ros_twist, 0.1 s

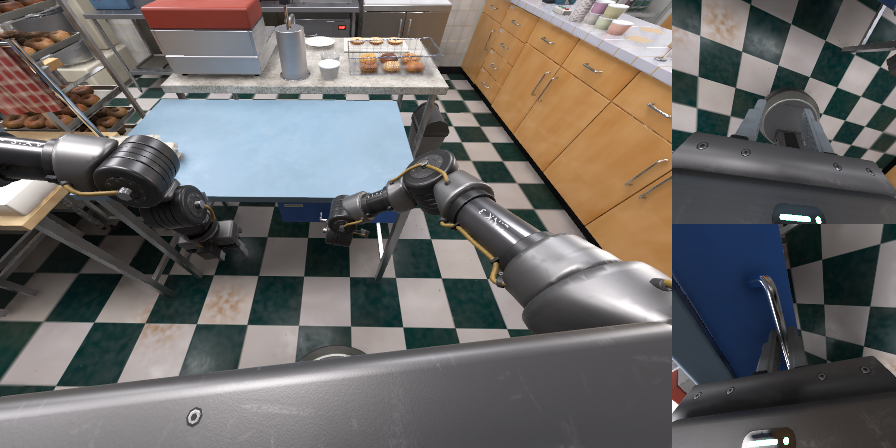R 627 -69 740, 73 -8 -68, -68 7 -73, 12. L 416 227 917, 9 -8 -99, 0 -100 8, 50. Base. Head -6 54. Camera 120 -7 1423, 58 -6 -81, -10 -100 0

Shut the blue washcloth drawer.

right_twist: {linear: {x: 0.012, y: -0.011, z: 0.000}, angular: {x: 0.00, y: 0.00, z: 0.00}}
right_gripper: {position: 0.000}
left_twist: {linear: {x: 0.000, y: 0.000, z: 0.000}, angular: {x: 0.00, y: 0.00, z: 0.00}}
left_gripper: {position: 0.050}
cmd_vel: {linear: {x: 0.000, y: 0.000}, angular: {z: 0.00}}
head: {pan: 0.00, tilt: 0.00}
